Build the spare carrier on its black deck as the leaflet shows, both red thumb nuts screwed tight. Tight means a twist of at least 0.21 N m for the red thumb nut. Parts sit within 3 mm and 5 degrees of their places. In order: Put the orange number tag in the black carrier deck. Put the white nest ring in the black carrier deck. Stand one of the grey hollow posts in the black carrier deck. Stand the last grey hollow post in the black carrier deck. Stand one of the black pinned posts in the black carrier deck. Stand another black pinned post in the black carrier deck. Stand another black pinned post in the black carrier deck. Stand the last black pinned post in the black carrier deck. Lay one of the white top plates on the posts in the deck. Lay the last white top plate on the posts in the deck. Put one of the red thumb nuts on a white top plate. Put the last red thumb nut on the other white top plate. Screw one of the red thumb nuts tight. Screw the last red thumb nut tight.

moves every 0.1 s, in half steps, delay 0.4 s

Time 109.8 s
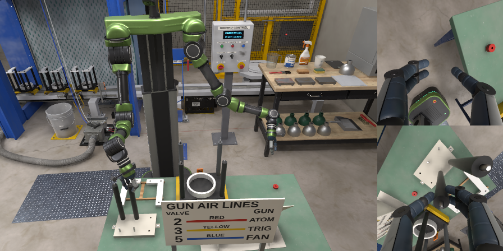C535 R418740472500600500425500566018t500482645i512517647m488518647e397702569 L630779584515594471457480412043t500531645i512470646m488470646e548704634

Ri500480491m500480492
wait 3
R497478503t500522490i500481493m500482493
R502460506500498500500t500519492i500484494m500484494
R523450520500490500500t500517493i500485495m500485495
R549450539500480500500t500516494i500486495m500486495
R576450558500470500500t500515494m500487495
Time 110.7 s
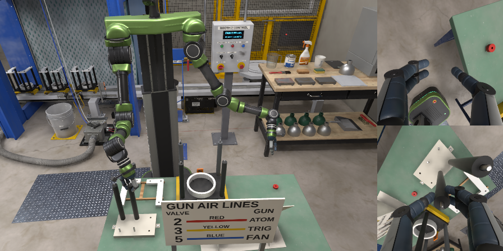C535 R418740472500600500425500566016t500483644i512517646m488517646e397702568 L630779584515594471457480412043t500531645i512470646m488470646e548704634

R594448572500464500500t500514495i500487495
R605448579500460500500m500488496
R607446582502460499500t500513495i500488495
R607446582502460499500
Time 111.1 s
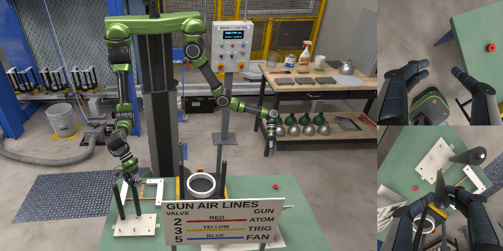C535 R424732477500600500419500559017t500483645i512517647m488518646e399702570 L630779584515594471457480412043t500531645i512470646m488470646e548704634

R607446582502460499500
R608448584502460499500i500488496m500489496
R608448584503458500500
R608450584503458500500i500489496
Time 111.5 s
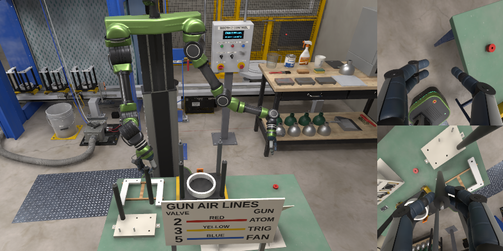C535 R442723490500600500408500540017t500483645i512517646m488518646e405704573 L630779584515594471457480412043t500531645i512470646m488470646e548704634

R610450585500458500500t500513495
R611452584500460500500
R611456584502460499500
R611462584502458499500
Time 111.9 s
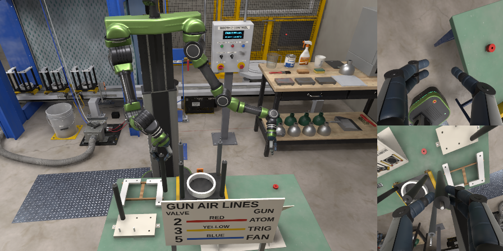C535 R460715503499600500401499517017t500483645i512517647m488518646e413703575 L630779584515594471457480412043t500531645i512470646m488470646e548704634

R613470585502458499500
R613478585500458500500
R612490588500458500500
R614500590502458499500
